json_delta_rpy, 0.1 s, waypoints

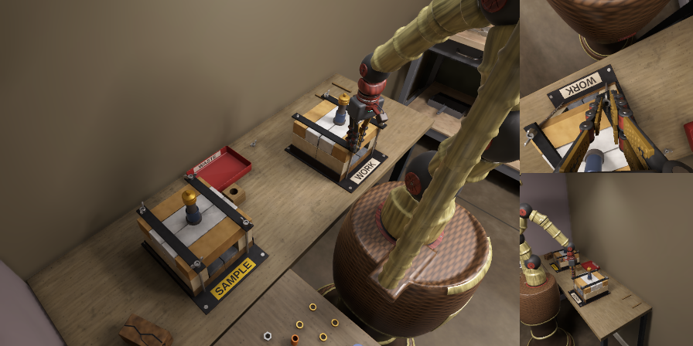R 318 -120 183, 0 0 -100, 32 95 0, 13. Base. Camera -110 685 981, 50 -45 -74, -67 -74 0

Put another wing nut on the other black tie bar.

{"arm": {"position": {"x": 0.1, "y": 0.9, "z": -2.3}, "rotation": {"roll": 0.6, "pitch": 0.4, "yaw": -55.2}, "grip": 0.05}}
